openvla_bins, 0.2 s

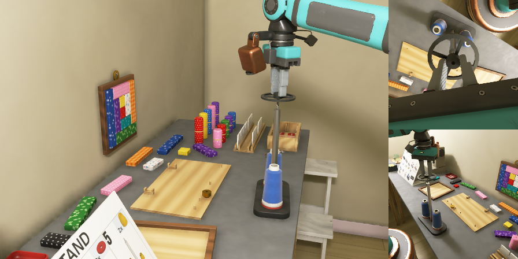R 229 -106 1106, 1 95 30, 40 28 -87, 25. Base. Camera 572, 0 -95 -31

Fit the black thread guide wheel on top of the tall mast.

128 129 128 128 128 128 39 128 128 128
